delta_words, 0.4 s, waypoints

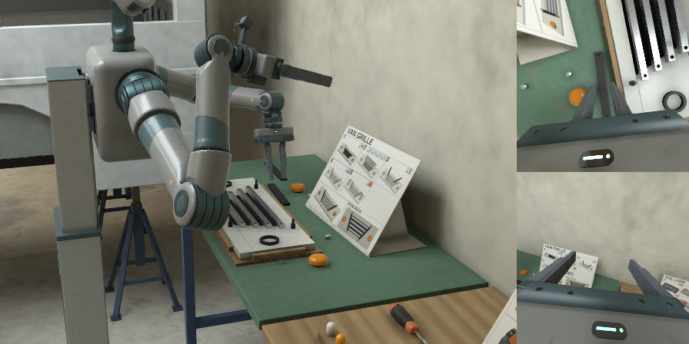R 123 303 1623, 86 29 43, 46 -5 -89, 128. L 62 760 2240, 7 95 -31, -97 0 -24, 34. Base. Camera 816, 0 32 95, 100 1 0

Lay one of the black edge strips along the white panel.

R right 0 L right 4 down 53 near 5 tipaway 0 B500500500
